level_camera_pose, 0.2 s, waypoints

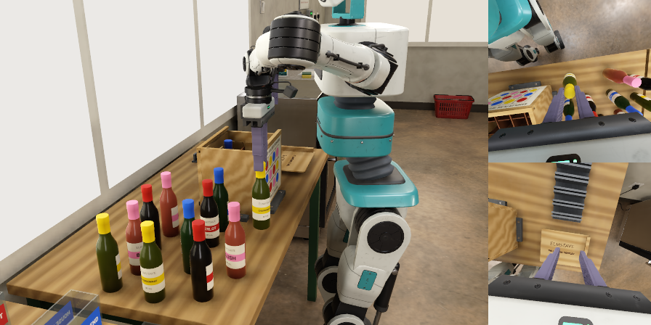R 103 373 1736, 0 100 0, 31 0 95, 50. L 32 397 1098, 1 100 0, -31 0 -95, 26. Base. Camera 614, -1 34 94, 100 3 0
R526593684500600500531500595050 L508599525501600500469500405026 B500500500

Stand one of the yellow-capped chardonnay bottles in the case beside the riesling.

L507587526500600500471500404000
